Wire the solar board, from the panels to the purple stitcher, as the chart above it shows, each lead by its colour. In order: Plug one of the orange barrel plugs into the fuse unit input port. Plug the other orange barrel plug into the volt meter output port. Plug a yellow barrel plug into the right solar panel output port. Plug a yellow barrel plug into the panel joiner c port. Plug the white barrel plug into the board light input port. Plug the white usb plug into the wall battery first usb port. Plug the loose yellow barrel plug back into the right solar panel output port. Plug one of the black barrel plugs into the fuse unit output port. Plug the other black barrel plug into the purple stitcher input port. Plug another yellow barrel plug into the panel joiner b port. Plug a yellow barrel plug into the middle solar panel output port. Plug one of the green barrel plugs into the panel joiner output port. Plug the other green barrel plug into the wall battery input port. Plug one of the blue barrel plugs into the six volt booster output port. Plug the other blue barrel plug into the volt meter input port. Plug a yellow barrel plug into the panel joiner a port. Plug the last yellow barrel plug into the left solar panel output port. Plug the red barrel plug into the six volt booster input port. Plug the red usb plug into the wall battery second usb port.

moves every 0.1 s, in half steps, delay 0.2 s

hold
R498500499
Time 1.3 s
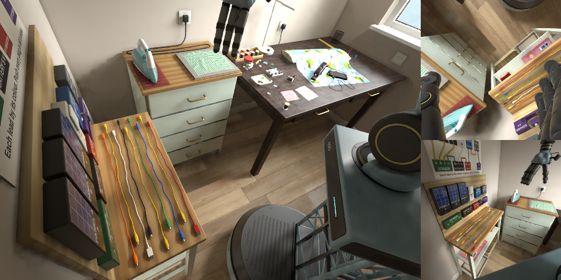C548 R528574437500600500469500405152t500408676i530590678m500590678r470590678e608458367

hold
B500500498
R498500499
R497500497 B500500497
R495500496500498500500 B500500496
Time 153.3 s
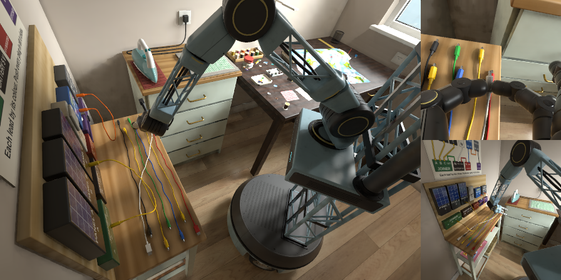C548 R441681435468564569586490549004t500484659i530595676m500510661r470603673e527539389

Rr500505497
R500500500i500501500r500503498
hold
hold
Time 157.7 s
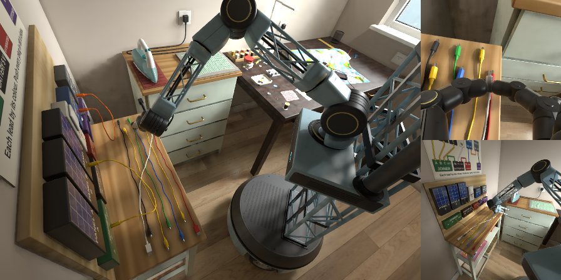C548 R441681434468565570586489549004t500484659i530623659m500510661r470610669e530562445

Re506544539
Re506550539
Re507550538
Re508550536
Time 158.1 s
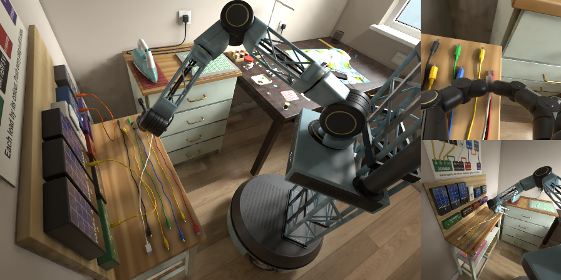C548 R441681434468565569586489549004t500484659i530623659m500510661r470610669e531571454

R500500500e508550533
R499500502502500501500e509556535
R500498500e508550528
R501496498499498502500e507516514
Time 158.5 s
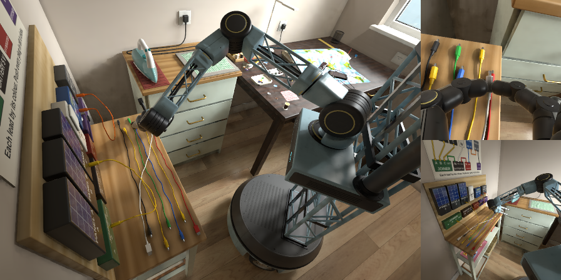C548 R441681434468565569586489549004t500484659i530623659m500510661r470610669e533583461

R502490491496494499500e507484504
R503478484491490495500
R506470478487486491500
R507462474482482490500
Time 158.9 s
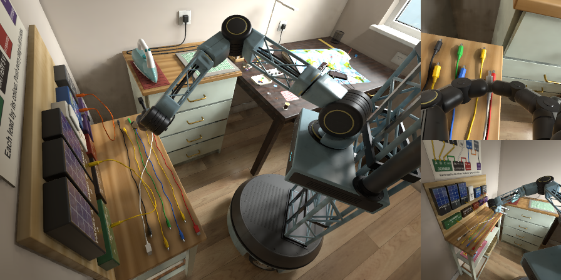C548 R441679433467566567585490552004t500484659i530623659m500510661r470610669e534584463

R508456467478478489500
R509452465475476489500
R510450464475474489500
R510450464474472490500e547484541
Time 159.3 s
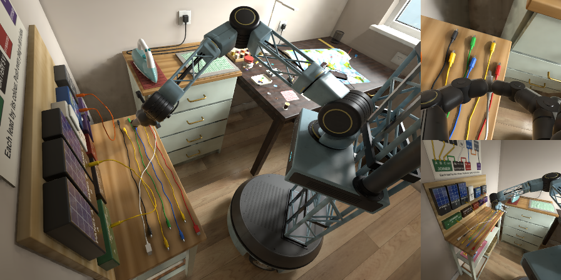C548 R443671426464577552576492565004t500484659i530623659m500510661r470610669e540577468

R509450463474472493500e545494542
R507450464476472495500e544500541
R507452464476470495500
R507452464474470496500
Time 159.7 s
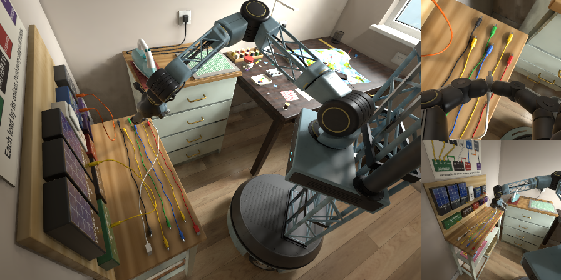C548 R445659417460587527559502581004t500484659i530623659m500510661r470610669e552573478

R507452464474470499500
R509452463476470500500
R509452463476470503500e529548536
R507452464475470505500e527562536
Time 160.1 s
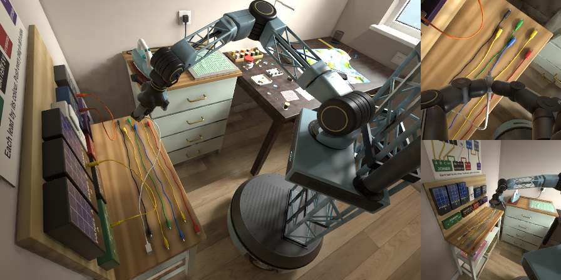C548 R447649408458591503540516590004t500484659i530623659m500510661r470610669e560574485

R508456467475472505500e523558531
R508456467476472506500e520550526
R507456464478472507500e514564523
R508458467478474510500e501600517
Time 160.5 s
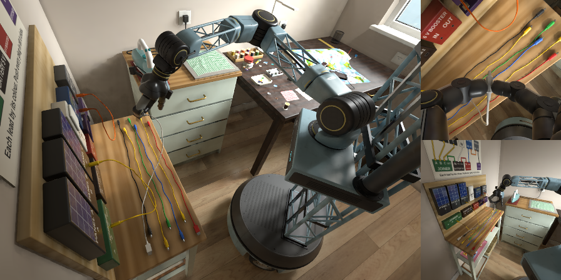C548 R448638400456587478519532593004t500484659i530623659m500510661r470610669e565586491

R508460467478476510500e494626510
R508460467478476513500e495610503
R507458464477474514500e502582501
R506454463476474516500
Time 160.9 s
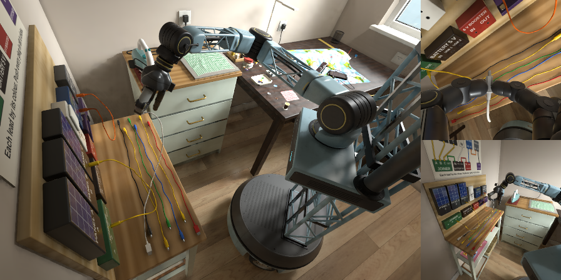C548 R450630393456580460502545589004t500484659i530623659m500510661r470610669e565602494

R506456463477476517500e503542500
R500464460477478517500e500546497
R496464459479480518500e491556489
R484478460481482515500
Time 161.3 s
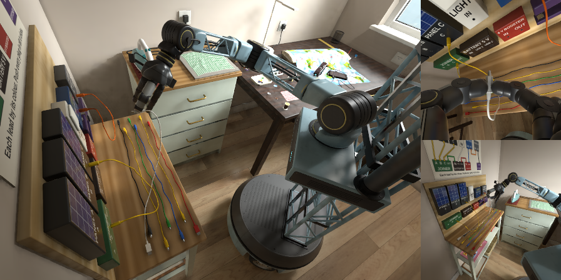C548 R451620384456567440480557579004t500484659i530623658m500510661r470610669e565615494

R472500459485486511500
R456520459491490508500
R446538461493496505500
R444546464
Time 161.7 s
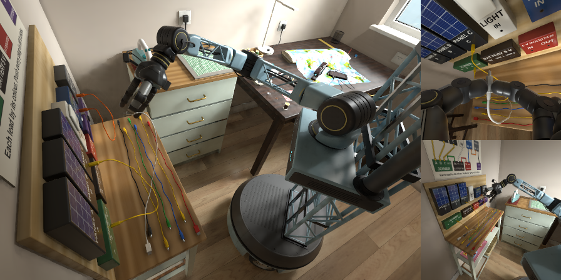C548 R446617376458555428464563569004t500484659i530623658m500510661r470610669e561625490

R443546469499500502500
R451540474
R462532480
R475518486
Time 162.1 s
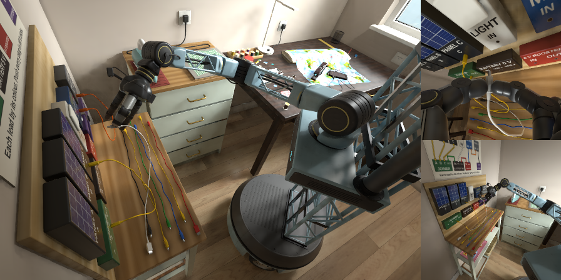C548 R433627367459553426462564566004t500484659i530623658m500510661r470610669e550632481

R482510493
R491504495
hold
hold
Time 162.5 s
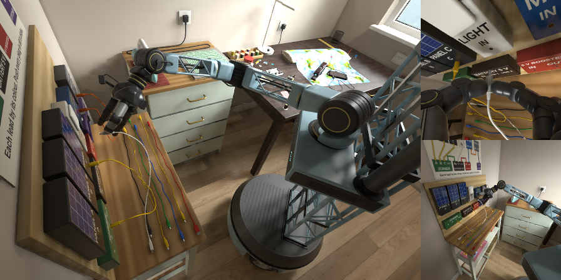C548 R429630365458553426462564567004t500484659i530623658m500510661r470610669e548632478

hold
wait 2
R495500496501500498500
R490500494502496494500
R478500489505494491500e466482473
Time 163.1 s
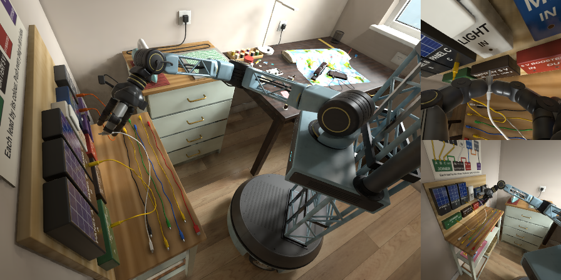C548 R429630365458553426463564567004t500484659i530623658m500510661r470610669e547632478

R471498485506492490500
R469498481506490487500
R473496482506492490500
R479500487505496494500
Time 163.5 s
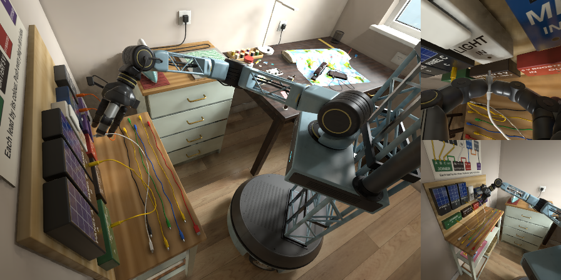C548 R424630362466558426463564567004t500484659i530623658m500510661r470610669e541629473

R484500491503498497500
R487500494
R490500494
R493500496
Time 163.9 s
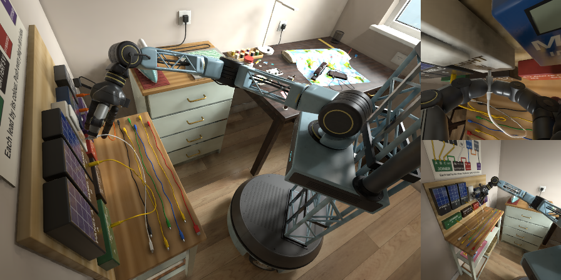C548 R420630360471561426464564568004t500484659i530623658m500510661r470610669e535624466

R494500498
R495500496
R497500497
hold
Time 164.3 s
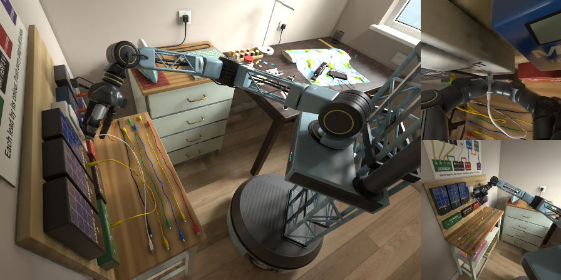C548 R418630359471561427464564568004t500484659i530623658m500511661r470610669e534623465

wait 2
Rt500507496i500504496m500490494r500504497
Rt500503499i500502499m500495498r500502499
R500500500t500499500i500500501m500499500r500501500
Ri500499501m500501500
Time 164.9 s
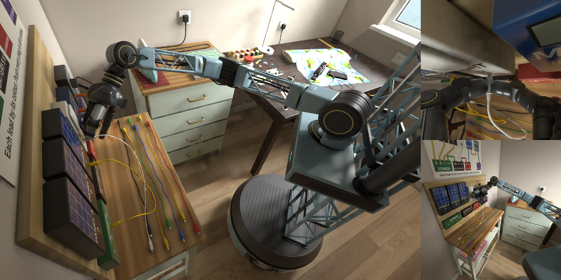C548 R418630359471561427464564568004t500484659i530624658m500511661r470610669e533623465

Rt500499500
Rt500498500m500502500
Rt500496499i500501499m500506499r500506495
Rt500494499m500508499r500510492
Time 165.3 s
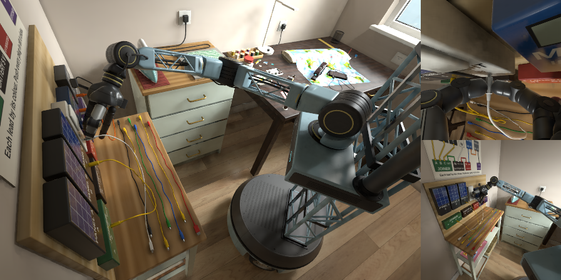C548 R418630359471561427464564568005t500483659i530623658m500511661r470610669e533623465

Rm500507499
Rt500498500
Ri500502498
Rr500505496
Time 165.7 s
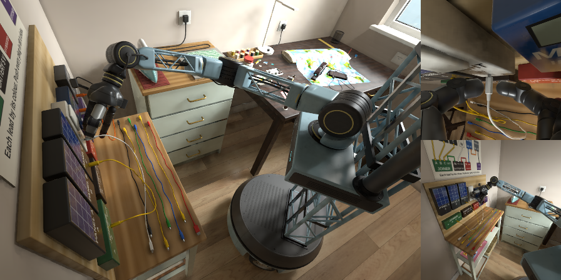C548 R418630359471561427464564568018t500477658i530623659m500519660r470616665e533623465

Ri500503497r500505496
R501500498r500505496
R504504498r500505496
R505508497r500505496
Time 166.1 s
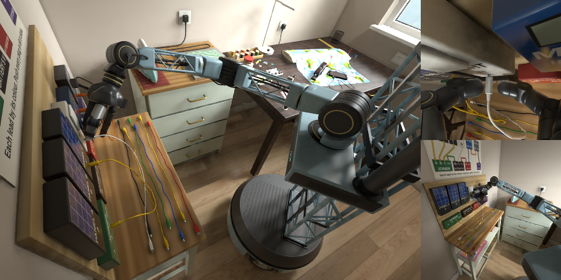C548 R418630359471561427464564568019t500478658i530622659m500520660r470620661e534623465

R507510495
R508508494
R507504495
R501502498
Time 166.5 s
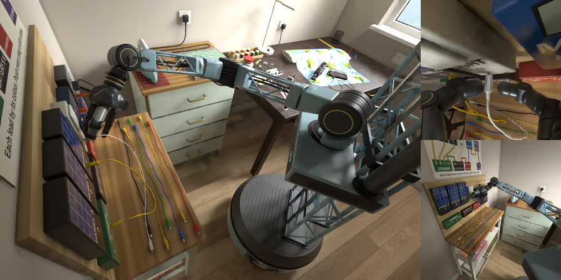C548 R420632358471561427464564568019t500478658i530622659m500520660r470624657e534625466

hold
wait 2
Rt500503500i500502498m500497500
Rt500505500m500495500
Rt500505500m500495500
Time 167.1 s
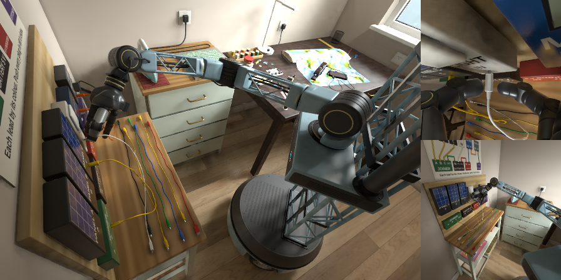C548 R420633358471561427464564568018t500478658i530622659m500520660r470625657e534625466

Rt500504500i500503497m500495500
Rt500499500m500495500
Rt500500499m500498499
Rt500505496i500501499m500490494r500496503
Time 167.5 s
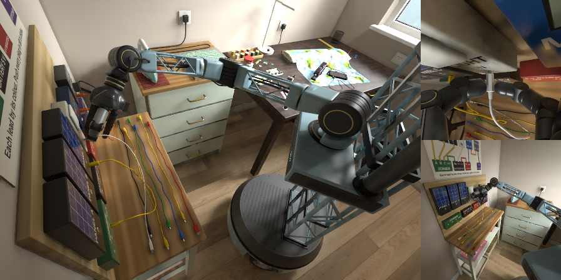C548 R420633358471561427464564568009t500482659i530621660m500514661r470625657e534625466

R501500498t500511493i500498502m500484489r500493506
Rt500513492i500494505m500481487r500493506
Rt500512493i500492506m500482489r500492506
Rt500513494i500492506m500481489r500492506
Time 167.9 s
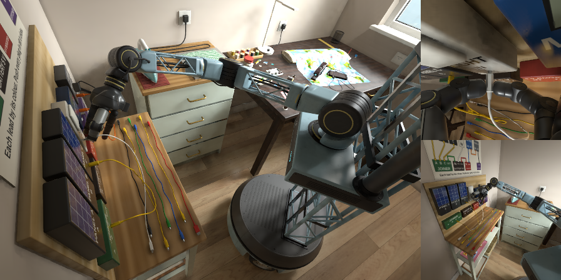C548 R420633358471561427464564568006t500483657i530619662m500512659r470620661e534625466

Ri500494504r500492506
Ri500495503r500492505
Ri500507495r500511492
Ri500510492r500511491
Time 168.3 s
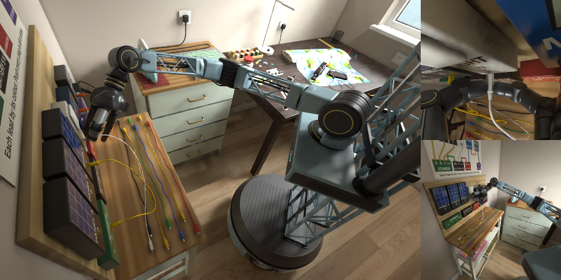C548 R420633358471561427464564568005t500484657i530610669m500512659r470611668e534625466

Rr500511491
Ri500504496r500504496
Ri500505496r500505496
Ri500505496r500505496
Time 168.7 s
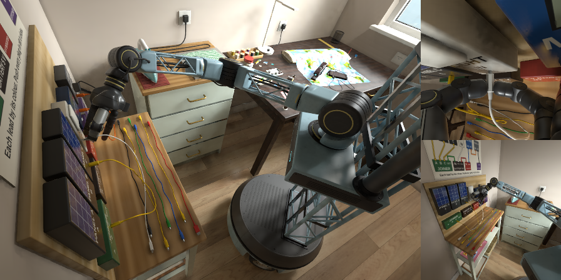C548 R420633358471561427464564568005t500484657i530615665m500512659r470617664e534625466

Rr500505496
hold
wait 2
R500498500
R497498500
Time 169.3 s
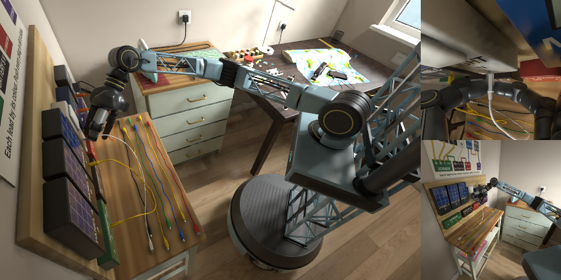C548 R420633358471561427464564568005t500484657i530617664m500512659r470622660e534625466

R494498498
R491500495
R489502491
R488502489
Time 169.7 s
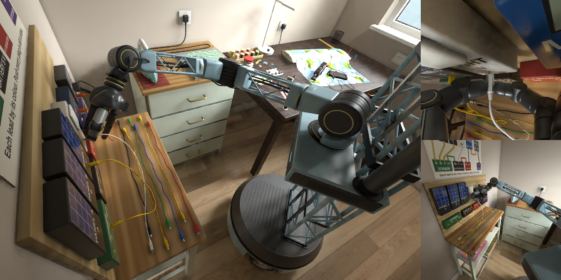C548 R419632358471561427464564568005t500484657i530617664m500513659r470622660e534624465

R488502492
hold
R494502498
R499500502
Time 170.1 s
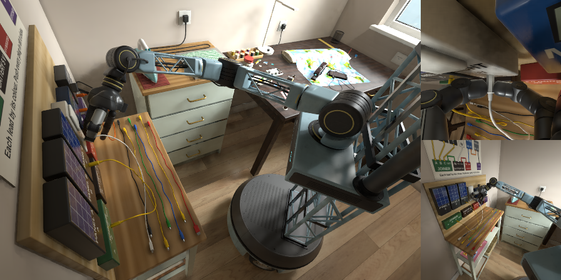C548 R418633357471561427464564568005t500484657i530617664m500512659r470622660e533624464

R502500504
R503498503
R503498503
hold
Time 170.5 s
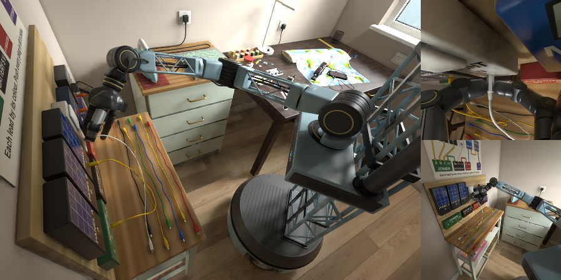C548 R419633357471561427464564568005t500484657i530617664m500512659r470622660e533624465

hold
R502500501t500506497m500489495r500502498
R500500500t500500499i500501500m500499500r500501500
R500498500t500499500m500500499
Rm500500499
R506496502t500500499i500499501m500500499
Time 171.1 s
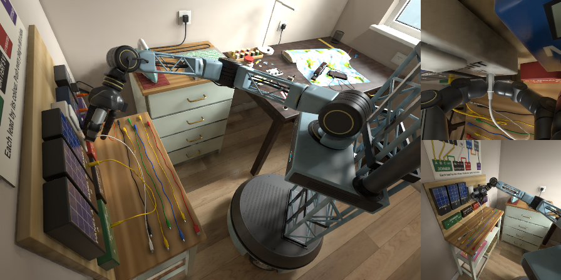C548 R419632357471561427464564568007t500483658i530617664m500513660r470621660e533624465

R515494507t500499500i500497502m500501500
R527486515t500495500i500499501m500504500
R538480520t500494500i500505496m500506499r500502498
R549468526t500496500i500508493m500505500r500503497
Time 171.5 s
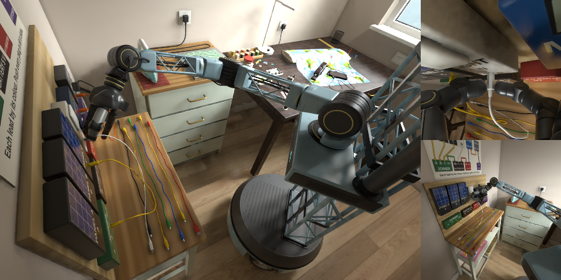C548 R420632358471561427464564568010t500482657i530616664m500515660r470621660e534624466

R556458530t500499500i500507494e531494535
R559448533i500505496r500505496e532486536
R562446533e534478537
R565444532i500501499e537480537
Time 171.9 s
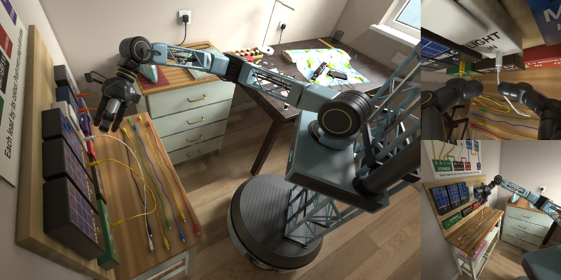C548 R430625363470561427464564568020t500477657i530621660m500520660r470620661e541623474

R560446531r500501499
R546458524i500502498
R529472515
R513488506
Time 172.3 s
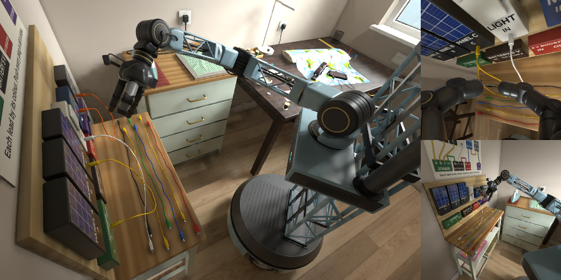C548 R445612371470561427464564568019t500478657i530622659m500520660r470625657e551618484

Ri500503497
hold
R500500500
hold
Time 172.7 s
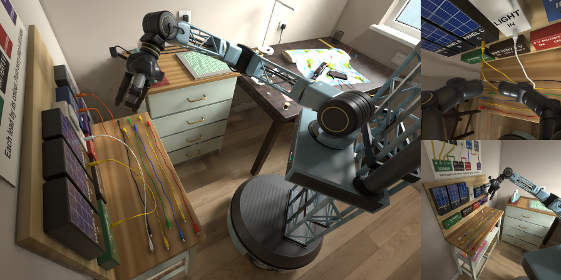C548 R447610372471561427464564568019t500478657i530622659m500520660r470625657e552617484

hold
R500500500502500501500
R497502500505500504500i500504496
R496502499506500505500
R496504499508500507500
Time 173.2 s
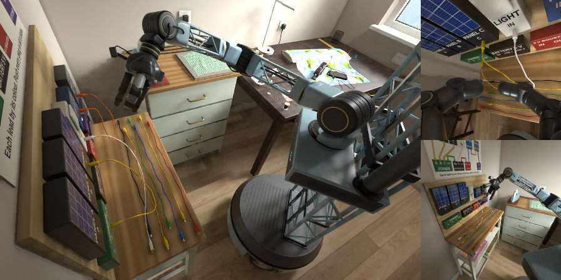C548 R447610372470562427463563569019t500478657i530622659m500520660r470625657e552616484

R494506500511500509500
R493506499512500511500
R492506501514500512500
R492506501515500513500
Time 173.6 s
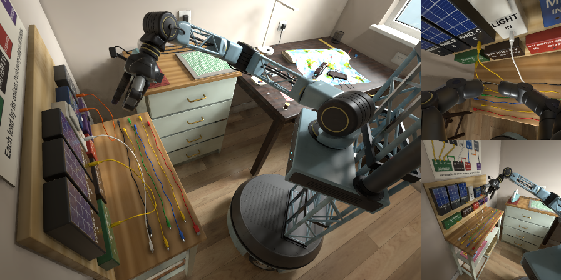C548 R446611372467564431460557572019t500478657i530622659m500520660r470625657e552614484

R490504499518500516500
R489504498520500517500e497478500
R487504499520500520500
R487502502523498523500
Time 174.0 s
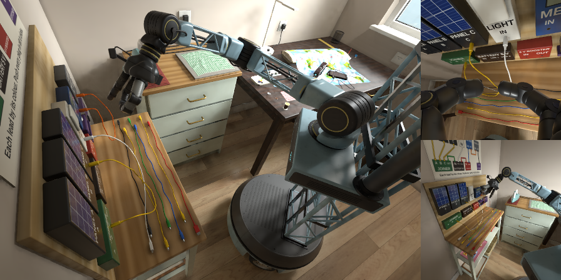C548 R443612372459569440454541579019t500478657i530622659m500520660r470625657e551609484

R487498502524498524500
R486498501526498525500
R486496501527496526500
R487492502529496528500
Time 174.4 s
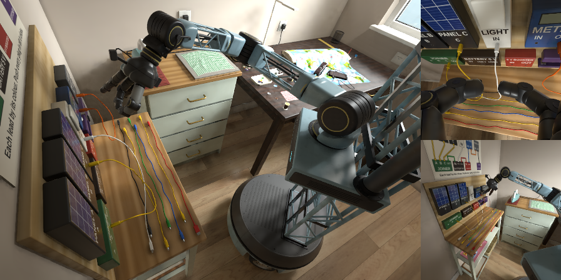C548 R440613373448570452447517583019t500478657i530622659m500520660r470625657e552602484

R489488501530496529500
R489486498532494530500
R488482495532492530500
R490478494533490532500
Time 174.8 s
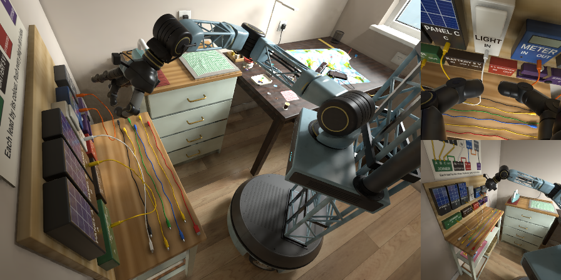C548 R437610373436568463443490582019t500478657i530622659m500520660r470625657e552595484

R494476492535490533500
R498474487535490533500
R500470484536488534500
R503470481536486534500
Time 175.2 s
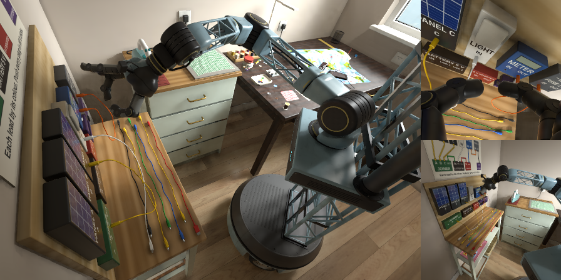C548 R435606372423559475444457570019t500478657i530622659m500520660r470625657e553585483

R506468478538484536500
R507468477538482536500e511454491
R510468474539482534500e512448489
R514468472539482534500e513448488
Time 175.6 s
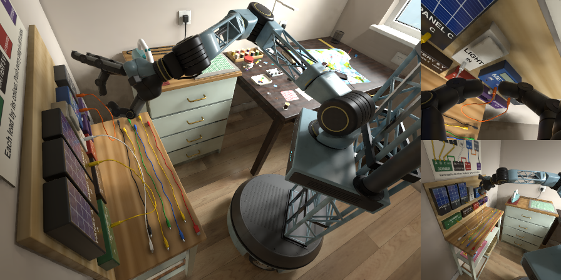C548 R435599368412544480452426547019t500478657i530622659m500520660r470625657e555575481

R515470471541482535500e513450488
R518470470541480535500e515450486
R519474472541480533500e517448486
R521478473542482531500e517448483
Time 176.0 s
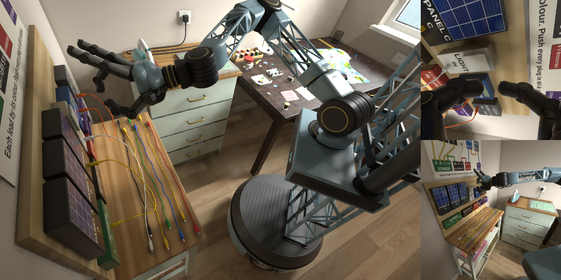C548 R438590361406524477473404511019t500478657i530622659m500520660r470625657e558561478

R521480473543482532500e519450485
R521484473543480532500e520450483
R524490476543480530500e523450483
R525494477544480528500e523452483
